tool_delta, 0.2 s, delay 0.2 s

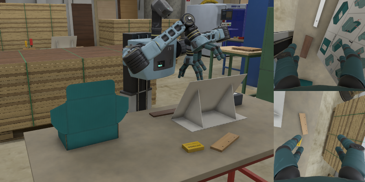R 338 205 1158, 50 80 -35, 56 -60 -57, 92, tips 19 -54 131, 19 54 131, -19 54 131, -19 -54 131. L 321 352 1501, 2 100 3, 74 1 -68, 112, tips 19 66 131, 19 -66 131, -19 -66 131, -19 66 131. Base. Camera 1388, 0 28 96, 100 0 0

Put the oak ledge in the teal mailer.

R498500500500500500500t500500500i500500500m500500500r500500500 L498500500500500500500t500500500i500500500m500500500r500500500 B510516504
